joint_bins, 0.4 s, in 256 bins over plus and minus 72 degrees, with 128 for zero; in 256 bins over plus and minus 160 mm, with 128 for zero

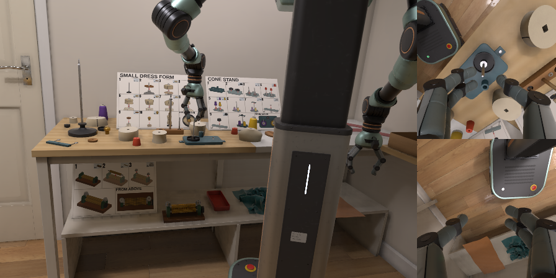R joints -43 2 98 2 -54 -90, 111 -246 767, 0 0 -100, 0 100 0, 59, tips 0 -39 145, 12 38 146, -12 38 146. L joints -30 42 103 38 -69 -108, 267 427 876, 1 0 -100, 45 89 1, 30, tips 0 25 145, 12 -24 146, -12 -22 145. Torso joints 914. Base. Camera -1032 174 1151, 95 13 -27, 15 -99 6

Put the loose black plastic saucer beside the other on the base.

128 128 128 128 128 128 121 128 128 128 128 128 128 128 128 128 132 149 121 150 132 125 150 128 137 128 128 119 128 128 119 128 128 128 128 128
